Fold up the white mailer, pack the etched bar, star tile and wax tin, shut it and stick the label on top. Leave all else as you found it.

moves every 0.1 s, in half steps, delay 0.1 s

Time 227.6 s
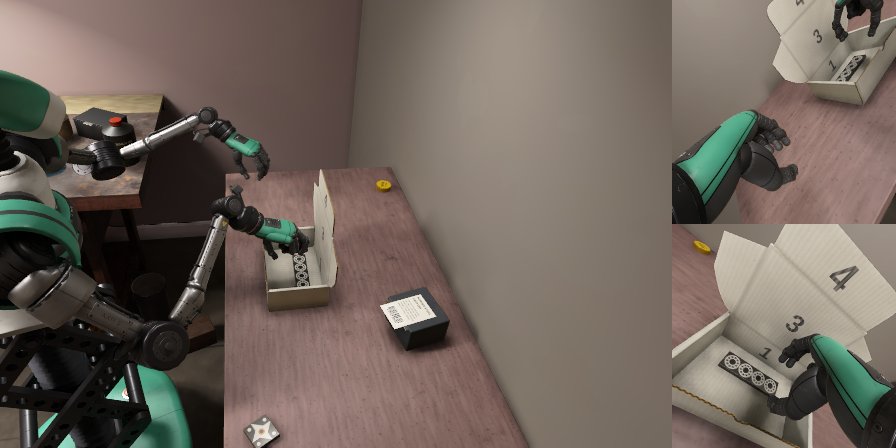C539 R482713477518598503596482521057t515511624i524583625m507583625r490540566l479539559e425704397 L447708563520598494406521528029t515476624i521431626m504431625r488430622l473428609e342694549

R498498392496486514500e493490399
R498496387496486514500
R498496387496486514500
R498496387496486514500
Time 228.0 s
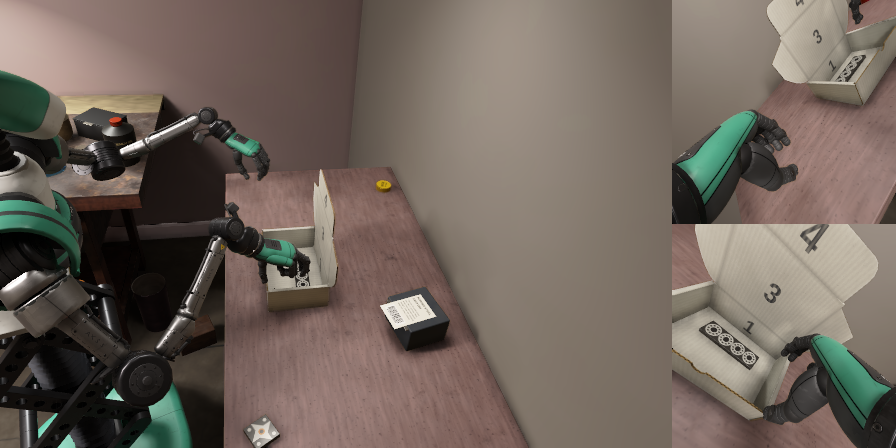C539 R481713456509600502595490530080t515500624i524594625m507594625r490540566l479539559e423702378 L447708563520598494406521528029t515476624i521431626m504431625r488430622l473428609e342694549

R500498386496486514500
R500500386497486511500
R500500386498486505500
R497500386499486503500
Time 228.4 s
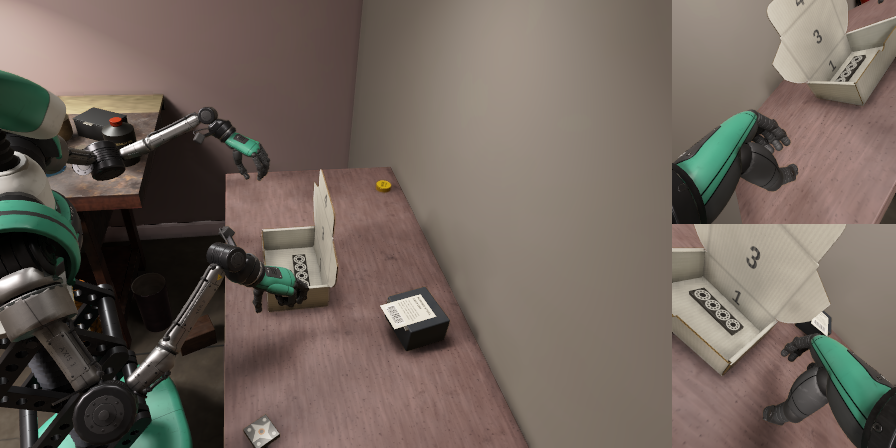C539 R480712433501600500592499540080t515499624i524594625m507594625r490540566l479539559e416696358 L447708563520598494406521528029t515476624i521431626m504431625r488430622l473428609e342694549

R497502386498488501500
R499502385498488501500e426496451
R498504383498486501500
R498504383498486501500
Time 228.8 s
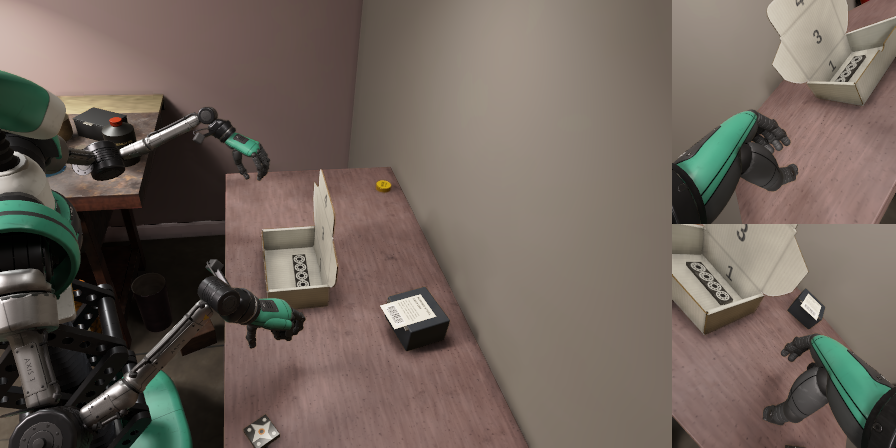C539 R479712410500600500587499549080t515499624i524594625m507594625r490540566l479539559e402691343 L447708563520598494406521528029t515476624i521431626m504431625r488430622l473428609e342694549

R498504383497488499500
R499506385497488499500
R496512393498488501500
R498520403498490501500
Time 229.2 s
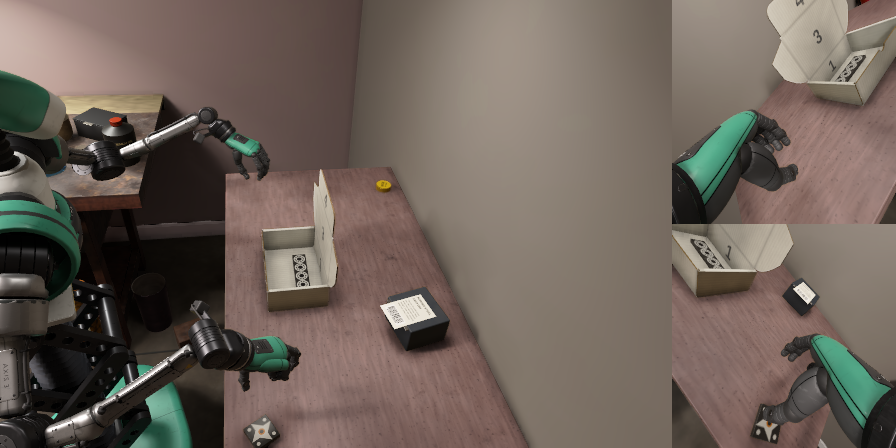C539 R479713387501600500581499558080t515499624i524594625m507594625r490540566l479539559e389694340 L447708563520598494406521528029t515476624i521431626m504431625r488430622l473428609e342694549

R498536426498492501500
R499550448
R499548469
R499536482
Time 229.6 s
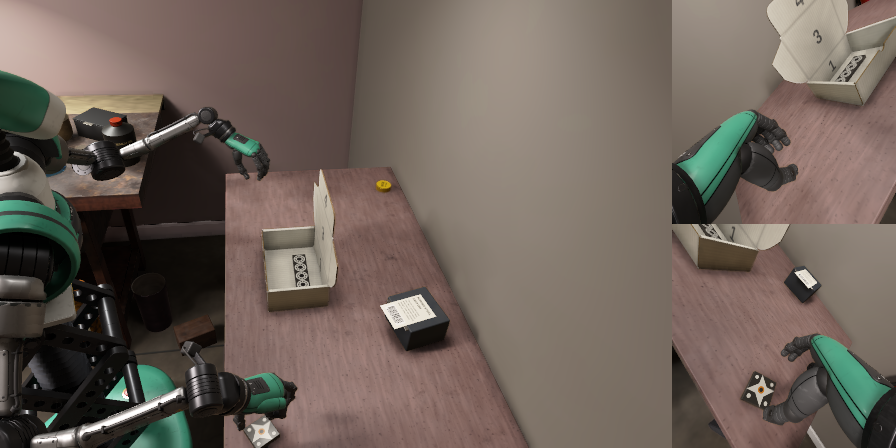C539 R479721373500600500578500562080t515499624i524594625m507594625r490540566l479539559e383696340 L447708563520598494406521528029t515476624i521431626m504431625r488430622l473428609e342694549

R498520492
hold
hold
hold
R499512503500498500500
